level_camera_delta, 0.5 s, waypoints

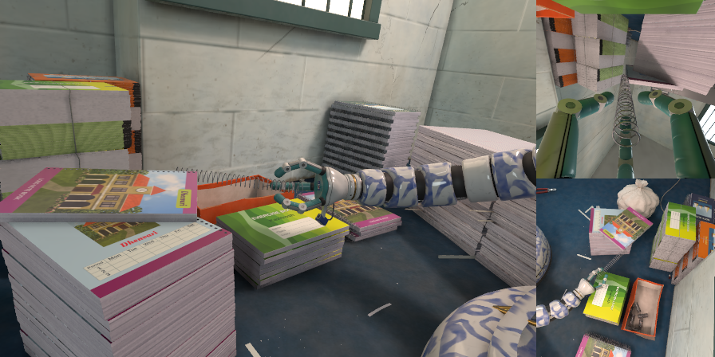R 48 257 704, -98 0 -18, 17 -37 -91, 40, tips 0 -28 146, 25 14 146, -24 14 146. Camera 480, 3 33 94, 100 -9 0

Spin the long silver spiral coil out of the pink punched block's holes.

R501493500500500500484t500508500i493496500m507496500
